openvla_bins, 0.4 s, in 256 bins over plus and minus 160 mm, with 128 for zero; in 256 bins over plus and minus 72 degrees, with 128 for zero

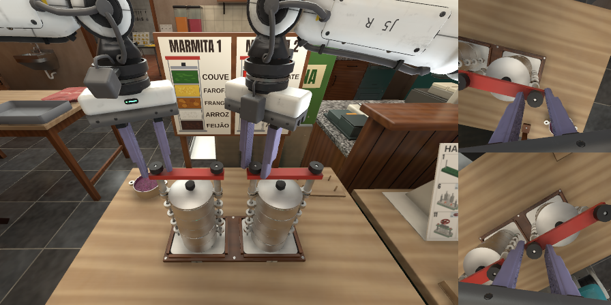R 56 29 369, 0 80 60, 78 38 -50, 37. L -153 31 370, 0 80 60, -93 23 -29, 37. Base. Head 0 37. Camera 547, 0 -80 -61

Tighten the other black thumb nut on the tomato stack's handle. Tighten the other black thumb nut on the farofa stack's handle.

128 128 128 128 101 107 32 128 128 128 128 100 107 24 128 128 128 128 128
